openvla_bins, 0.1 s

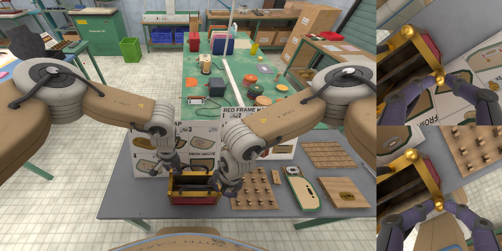R 122 244 532, 1 66 75, 86 37 -34, 12, tips 0 -15 145, 0 14 146. L -69 184 588, 0 66 75, -86 -38 34, 12, tips 0 16 145, 0 -13 146. Base. Head 0 48. Camera 730, 0 -67 -74

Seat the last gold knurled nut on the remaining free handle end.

128 129 129 126 127 129 0 128 128 128 128 128 128 127 130 129 128 128 128 0 128 128 128 128 128 128 128 128 128 128 128
